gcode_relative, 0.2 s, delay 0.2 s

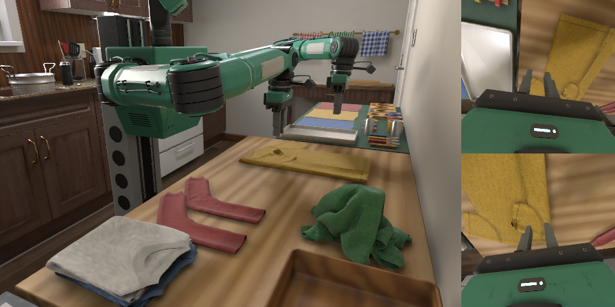R 501 -45 112, 0 0 -100, 0 -100 0, 26. L 636 199 142, 0 -11 -99, 0 -99 11, 26. Base. Camera 775 -951 352, -41 86 -32, 90 43 -1

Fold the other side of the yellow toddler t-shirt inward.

T1 G91 G1 X-6.1 Y22.7 Z-1.0
T2 G91 G1 X9.1 Y-1.9 Z1.2 A0.7 B-0.2 C0.0 S28.6
